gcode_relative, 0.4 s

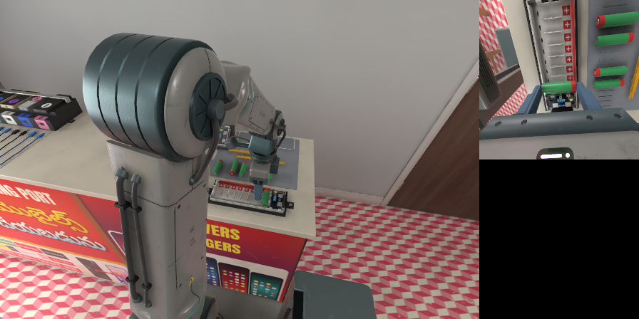R -18 -384 62, 0 0 -100, -1 -100 0, 64. Base. Head -77 42. Camera -58 69 584, 16 -72 -68, -98 -22 0

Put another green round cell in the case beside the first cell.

G91 G1 X-0.2 Y0.3 Z-2.0 A0.0 B0.0 C0.0 S49.9
